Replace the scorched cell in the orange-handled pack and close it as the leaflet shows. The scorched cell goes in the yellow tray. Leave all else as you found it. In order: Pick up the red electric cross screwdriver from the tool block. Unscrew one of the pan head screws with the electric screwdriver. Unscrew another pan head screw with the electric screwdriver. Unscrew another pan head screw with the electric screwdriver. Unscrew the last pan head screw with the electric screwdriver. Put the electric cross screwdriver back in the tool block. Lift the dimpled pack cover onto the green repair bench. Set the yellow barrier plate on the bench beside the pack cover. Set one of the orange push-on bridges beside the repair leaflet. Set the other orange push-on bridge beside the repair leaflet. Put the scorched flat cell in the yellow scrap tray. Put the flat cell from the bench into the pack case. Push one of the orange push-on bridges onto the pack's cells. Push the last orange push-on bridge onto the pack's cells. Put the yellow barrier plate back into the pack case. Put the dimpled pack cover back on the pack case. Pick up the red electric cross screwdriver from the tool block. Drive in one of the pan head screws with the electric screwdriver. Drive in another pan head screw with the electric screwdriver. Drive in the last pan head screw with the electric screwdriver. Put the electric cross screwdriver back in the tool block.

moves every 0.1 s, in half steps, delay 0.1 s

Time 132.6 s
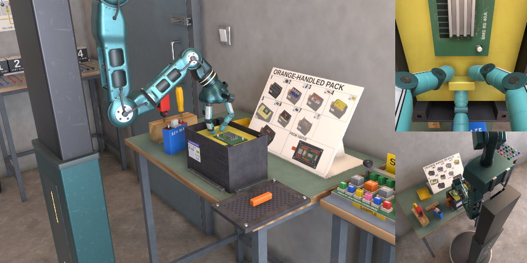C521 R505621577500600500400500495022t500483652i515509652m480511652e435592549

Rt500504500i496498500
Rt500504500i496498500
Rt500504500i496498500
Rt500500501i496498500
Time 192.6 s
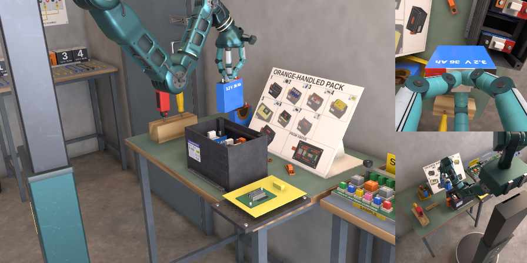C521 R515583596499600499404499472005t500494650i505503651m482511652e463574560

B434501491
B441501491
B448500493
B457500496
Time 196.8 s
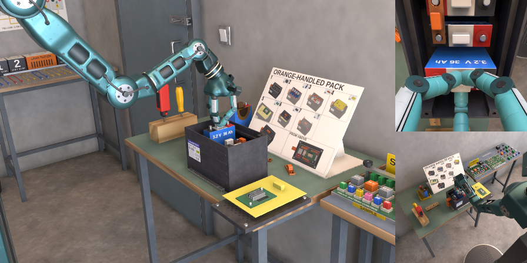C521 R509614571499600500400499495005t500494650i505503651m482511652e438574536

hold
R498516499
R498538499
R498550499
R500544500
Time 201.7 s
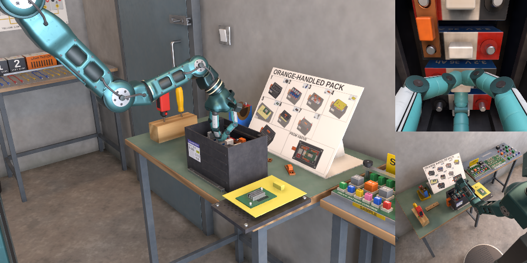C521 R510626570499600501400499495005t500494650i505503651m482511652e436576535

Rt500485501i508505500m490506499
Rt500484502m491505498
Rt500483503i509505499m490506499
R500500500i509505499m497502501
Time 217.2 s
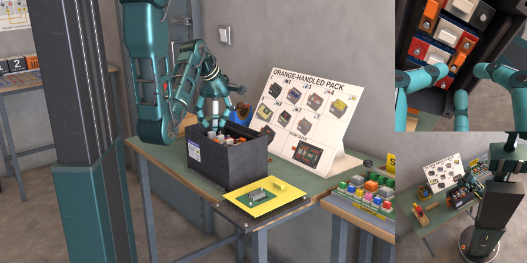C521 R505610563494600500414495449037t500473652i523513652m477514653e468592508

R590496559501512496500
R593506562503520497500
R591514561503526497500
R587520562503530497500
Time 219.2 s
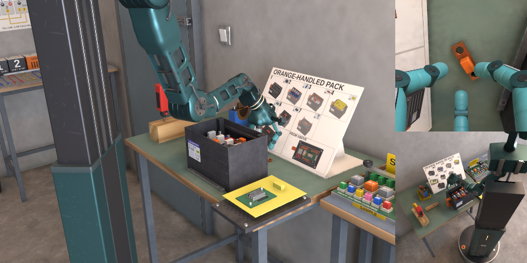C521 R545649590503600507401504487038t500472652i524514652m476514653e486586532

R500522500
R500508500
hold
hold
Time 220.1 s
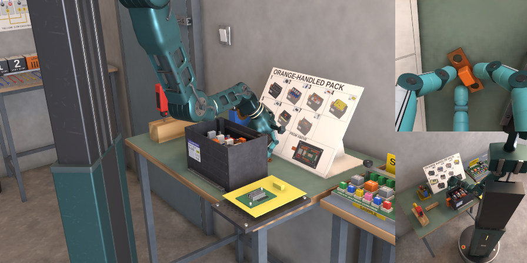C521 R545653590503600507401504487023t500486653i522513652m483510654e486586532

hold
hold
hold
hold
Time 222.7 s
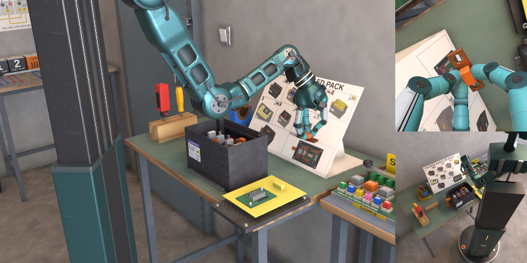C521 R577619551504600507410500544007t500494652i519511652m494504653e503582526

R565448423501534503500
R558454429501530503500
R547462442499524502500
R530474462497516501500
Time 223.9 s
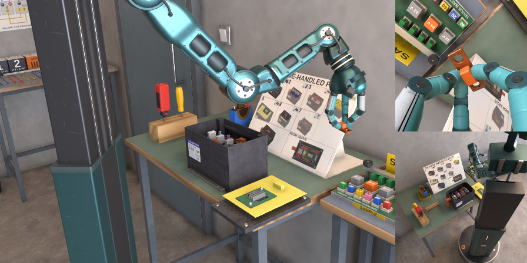C521 R595606530503600506428498569007t500494652i520511652m494504653e520572522

B480500529
R492496506 B471499537
B464499545
B458499553
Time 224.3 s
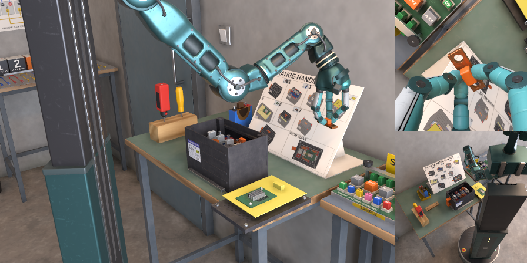C521 R585606545502600506421498561007t500494652i520511652m494504653e511572530

R496498499 B453499562
B450498569
B448498575
R497498501 B448498576
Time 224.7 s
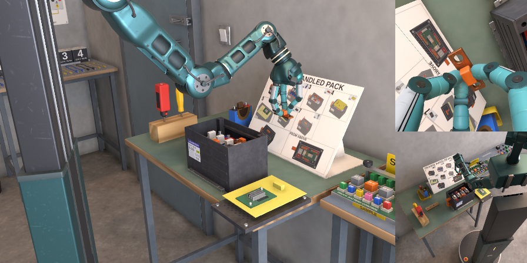C521 R552606575501600507410498543007t500494652i520511652m494504653e480572545

B449498576
B452498574
B456498568
B461499560
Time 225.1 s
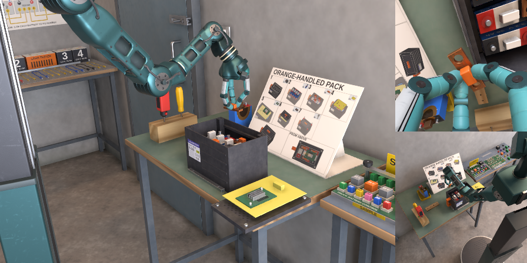C521 R518606595500600507403498525007t500494652i520511652m494504653e458572551

B468499550
B475500540
R504502499 B484500527
R507502498 B492500513
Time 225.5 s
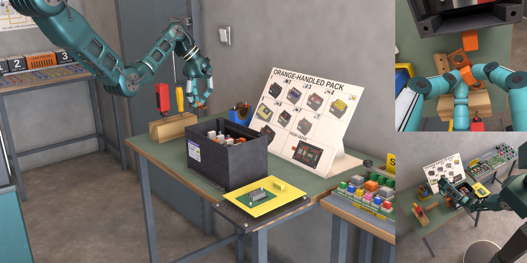C521 R489606606499600507400499510007t500494652i520511652m494504653e436572554

R509502499
hold
hold
hold
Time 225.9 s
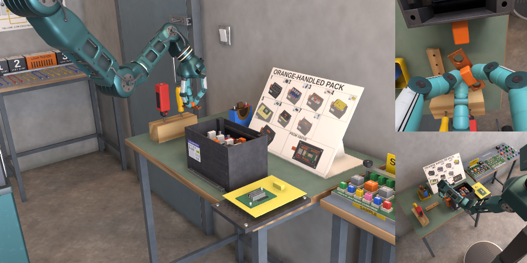C521 R488606606499600507400498508007t500494652i520511652m494504653e435572553

hold
hold
hold
hold
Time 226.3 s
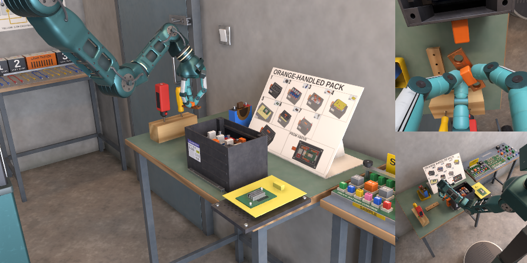C521 R488606606499600507400498508007t500494652i520511652m494504653e435572554

R524502481499510497500
R546502459497520497500
R568504439499530497500
R577504431499534497500
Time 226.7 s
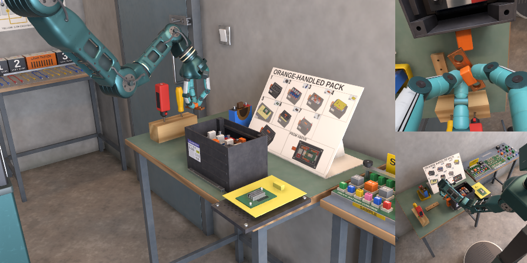C521 R494606601501600506401500517007t500494652i520511652m494504653e439571552

R582508429499534497500
R579512432499532497500
R563522448499526496500
R542526464498518495500
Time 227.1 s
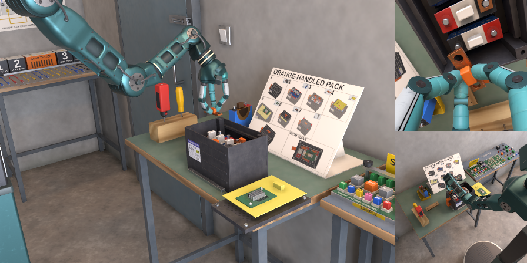C521 R508608588503600505407501538007t500494652i520511652m494504653e445570548

R519518483
R506506494499502497500
hold
hold
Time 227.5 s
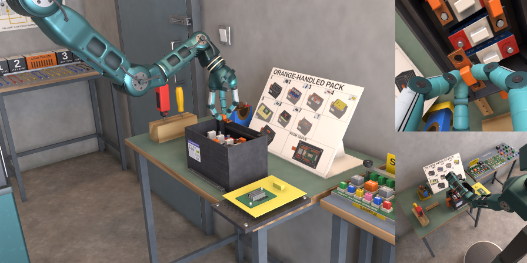C521 R514612583505600504411503545007t500494652i520511652m494504653e447569547

R500522500504504501500m518490488
R503544499507506505500t500512493i484491492m517490489
R503552497t500512494i485491493m516491490
R501544498503502503500t500511494
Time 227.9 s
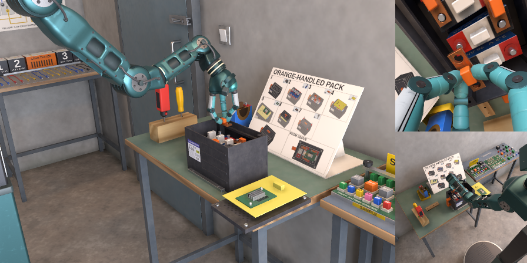C521 R514618583504600506412500547007t500494652i520511652m494504653e447570545

R498536499m515491490
R500528500i486492493
R500524500
R499524497
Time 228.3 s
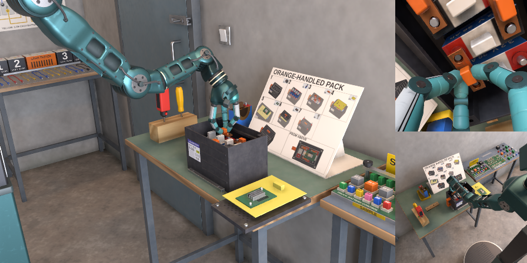C521 R514625583503600507412499548007t500494652i520511652m494504653e447570545

R499528497i486492494
R499536497t500510494
R499536497m514492491
hold
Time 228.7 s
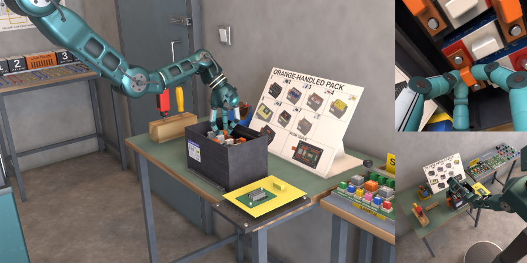C521 R514626583504600508412500548007t500494652i520511651m494504653e447570545

Rt500510495
Ri486492495
R496532499
R498520499
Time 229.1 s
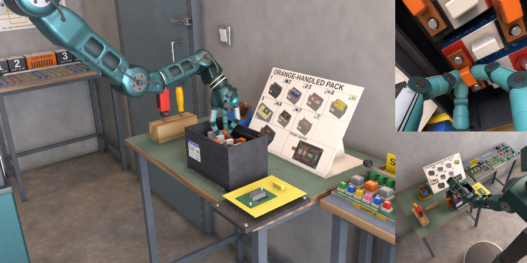C521 R514626583504600508412500548007t500494652i520511651m494504653e447570545

R498508499
R498496499
R498488499
R499488497
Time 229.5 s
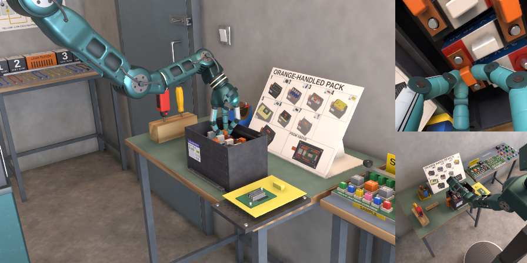C521 R515626583502600507412499548007t500494652i520511652m494504653e447570545

hold
hold
Rt500497499i503502499m497502500
hold
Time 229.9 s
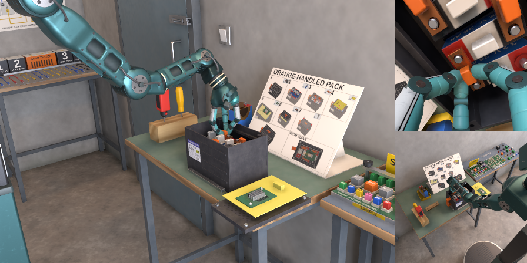C521 R515625583503600507412499548008t500493652i520512653m493504653e446571545

R498492499t500497499
Rt500497499i504502500m497502500
Rt500497499i502501501m497502500
Rt500497499i500500501
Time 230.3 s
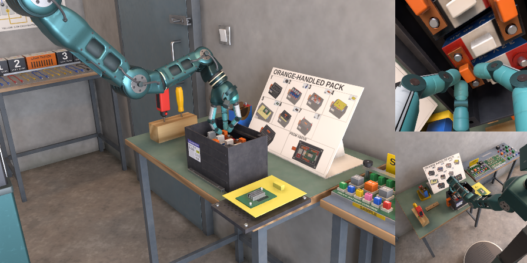C521 R514624583503600507412499548017t500489651i524514652m490506653e447570545

Rt500496500m497502500
Rt500493502m497502500
Rt500495502
Rm497502500
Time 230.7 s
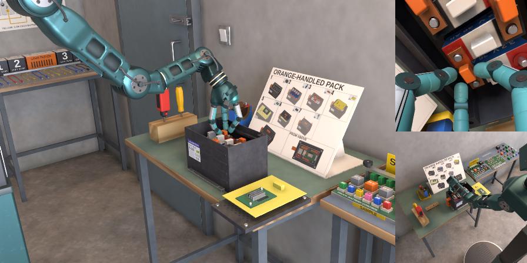C521 R514624583503600507412499548023t500483652i523513653m486508653e447570545

hold
R500500500m499501499
R500496500t500496500i496498500m496502499
R500474500t500491500i501500500m492505500
R499450496
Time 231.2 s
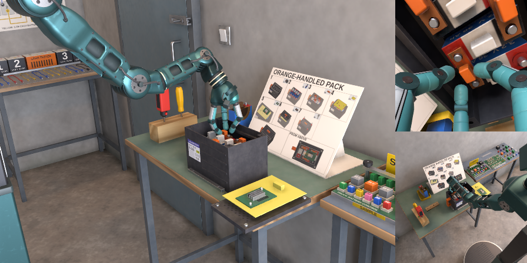C521 R514624583503600507412499548026t500480653i522513653m483510652e447570545

R498432482500504500500
R496432463500510500500
R491452433499518502500t500499500
R488476407501524503500
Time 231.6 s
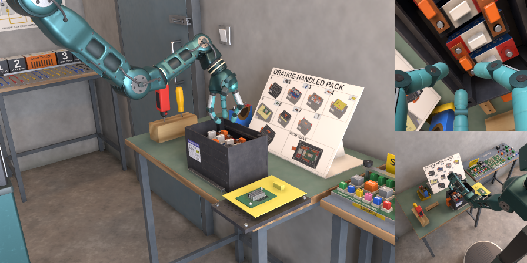C521 R514610578504600507414500552037t500473653i524514653m477513653e447572542

R487494392501528503500
R486498389501528504500
R487502392499528504500
R487504392499528502500
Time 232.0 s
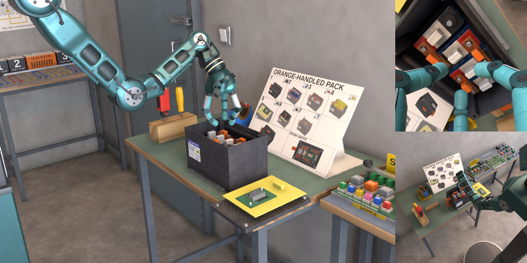C521 R511609559504600508425498566038t500473653i524514653m477514653e444577534

R487504392499528502500
R487504392499528504500
R487506390499530504500
R485508391501530503500
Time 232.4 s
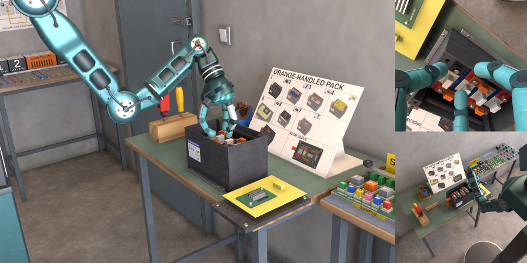C521 R508609534503600507441496581038t500473653i524514653m477514653e441582522

R487506392501528503500
R487506392499528502500
R487508392499528502500
R486508394499528502500
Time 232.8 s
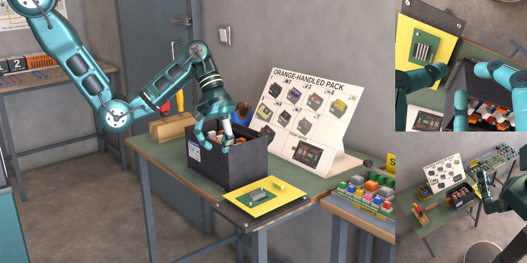C521 R505611514503600508457494590038t500473653i524514653m477514653e439584515

R486508394499528502500
R487508392499528502500
R487508392499528504500
R487508392499528504500
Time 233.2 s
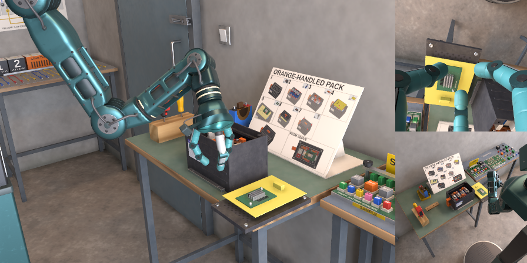C521 R502612492504600508476493597038t500473653i524514653m477514653e438585507

R486508394499528502500
R487508396499528502500
R490506412499524502500
R491506433499518502500
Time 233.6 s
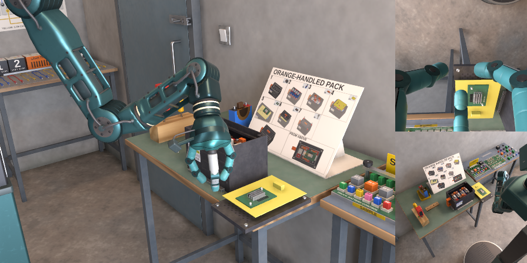C521 R499614470503600508496493600038t500473653i524514653m477514653e439583499

R495504465498510499500
R498502489
hold
hold
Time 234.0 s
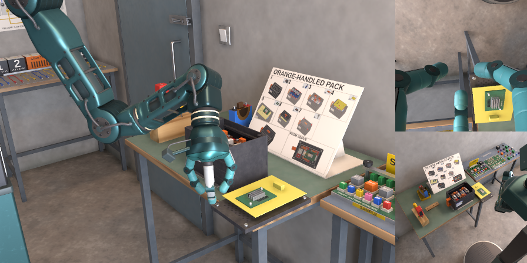C521 R498615460503600507505493600038t500473653i524514653m477514653e440582495

hold
B501500501
B508500507
B520500520
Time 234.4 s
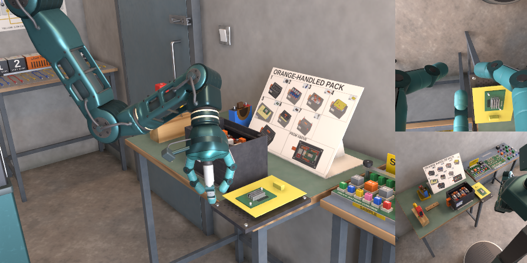C521 R498615461504600507504493600038t500473653i524514653m477514653e441582496

B535501535
R509502510 B548502548
B557503557
B562503561
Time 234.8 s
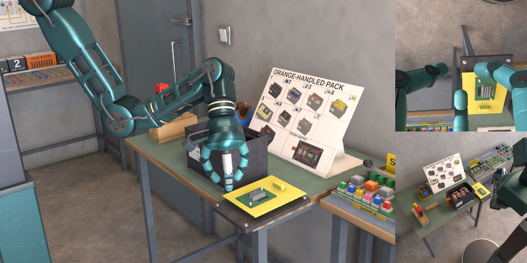C521 R514615481503600508494493600038t500473653i524514653m477514653e456582513

B563503561
B560503558
B552503553
B541502542
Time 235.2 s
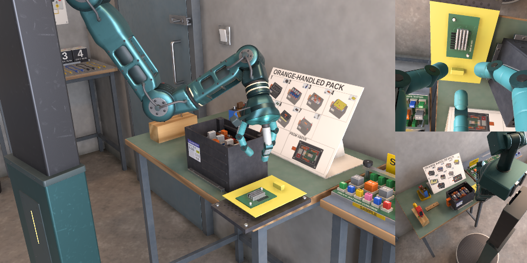C521 R537615519501600507477493597038t500473653i524514653m477514653e472582538

B528501526
R496498492 B513501511
hold
hold
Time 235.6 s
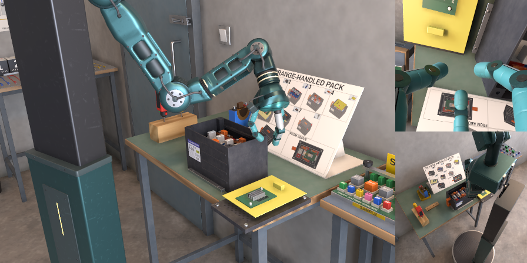C521 R544615536501600507470494595038t500473653i524514653m477514653e477582547

hold
hold
hold
hold
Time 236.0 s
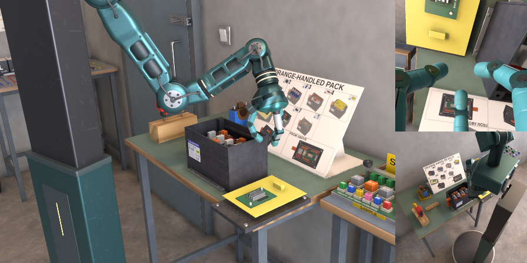C521 R542615533501600508470493595038t500473653i524514653m477514653e476582546

hold
hold
R500518477497510501500 B500500500
R504540459493520502500
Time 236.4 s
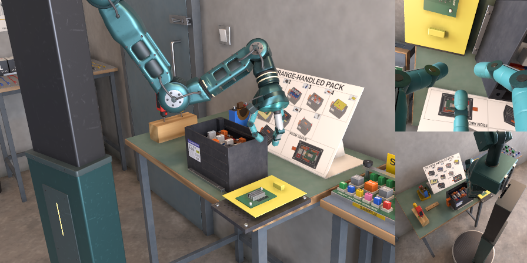C521 R543615534501600507470493595038t500473653i524514653m477514653e476582546

R508560441491530501500
R509568437491532501500
R504566451493524502500
R501556473496512501500
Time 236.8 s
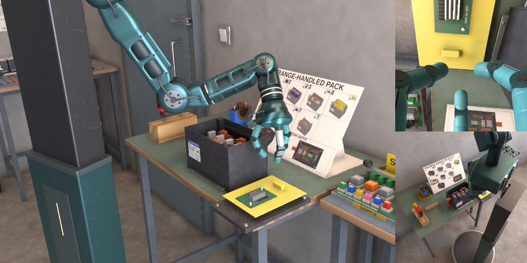C521 R544628522500600502490498600038t500473653i524514653m477514653e478582543

R501532490
R500512500
R499500502
hold
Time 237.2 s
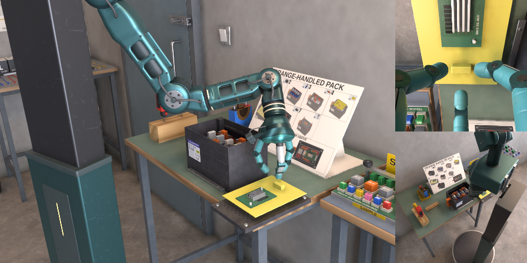C521 R544633520500600501493499600038t500473653i524514653m477514653e477582543

R500504500
R501530503498500499500
R502554505
R502560505
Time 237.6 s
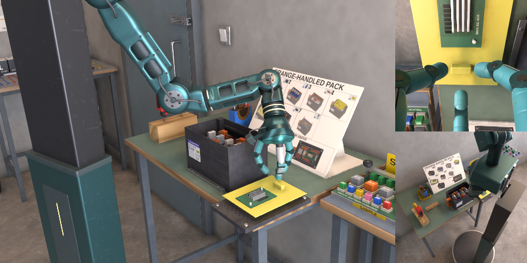C521 R544637520500600500493500600038t500473653i524514653m477514653e477582543

R503546503
R502526501
hold
hold
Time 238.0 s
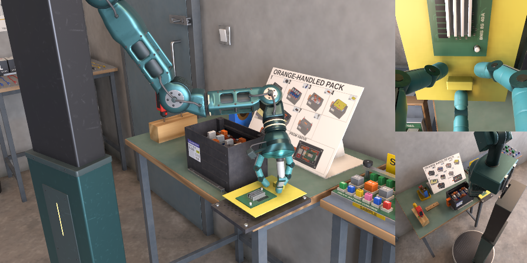C521 R545645520500600500493500600038t500473653i524514653m477513653e478581543

hold
Rt500503500i498499500m503498500
Rt500506500i496498500m505497500
hold
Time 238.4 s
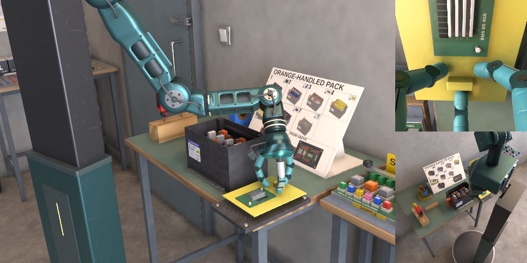C521 R545645520500600500493500600034t500475653i523513652m479512653e478582543

Rt500506500i496498500m505497500
Rt500505500i496498500m505497500
Rt500505500i496498500m501499499
Rt500505500i496498500
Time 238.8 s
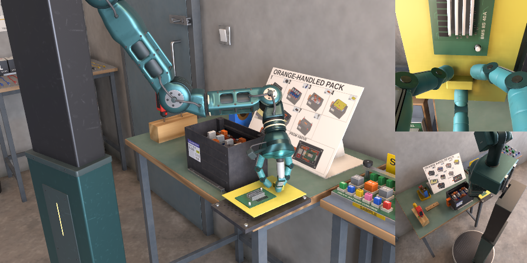C521 R545645520500600500493500600023t500481653i519511652m483510653e478582543

Rt500506500i496498500
Rt500506500i496498500
Rt500506499i496498500
Rt500501499i496498500
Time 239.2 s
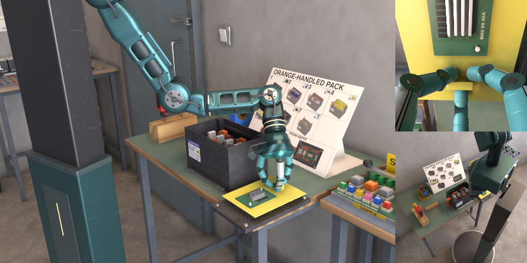C521 R545645520500600500493500600017t500487653i514508652m481511652e478582543

Ri496498500
Ri496497500
Ri495497500
Ri495497500
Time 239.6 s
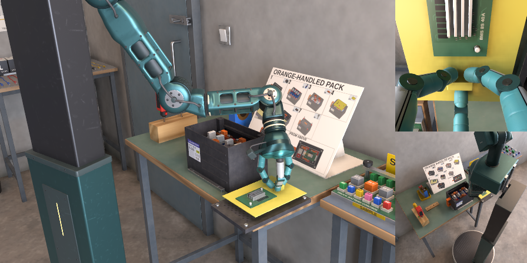C521 R545645520500600500493500600016t500486653i511506653m481511653e478582543

R500502500t500505498i493496496m507496497
Rt500518490i479488484m522487487
Rt500528482i468481470m534480475
R500498500t500527480i466481466m538478469
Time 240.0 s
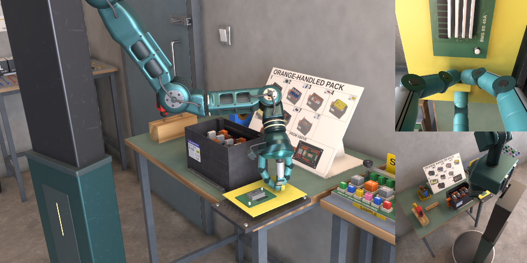C521 R545646520500600500493500600007t500493650i506503650m482511652e478582543

R500482500t500524482i468482468m537478470
R500460500i469482469
R499430502500498500500t500523483
R499406504500496500500
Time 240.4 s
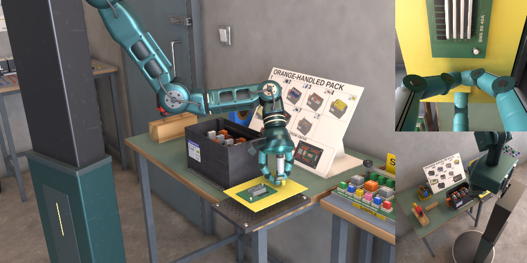C521 R545638520501600500493500600006t500494649i505503650m482510651e477582543

R497392508498492499500
R495388513497486501500
R492390523497478501500
R490398528500470500500
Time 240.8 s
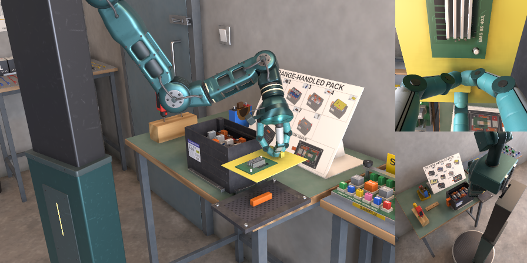C521 R544619522501600499486501599006t500494649i505503650m482510651e478582544

R486416533500462500500
R488436536497460501500
R487452538497460501500
R487460538499460502500
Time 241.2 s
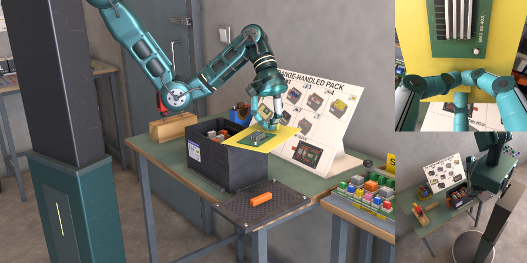C521 R542602529502600498460503592006t500494649i505503650m482510651e478581546

R485468537499460502500
R484472539498460499500
R481474542498460499500
R475476547498460499500
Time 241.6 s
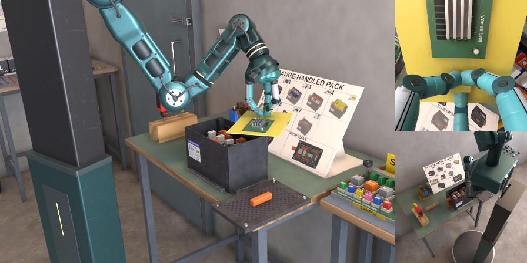C521 R539596537503600498436504577006t500494649i505503650m482510651e477582549

R468482555497460501500
R461490563497460501500
R450504570498460499500
R441516573498460499500
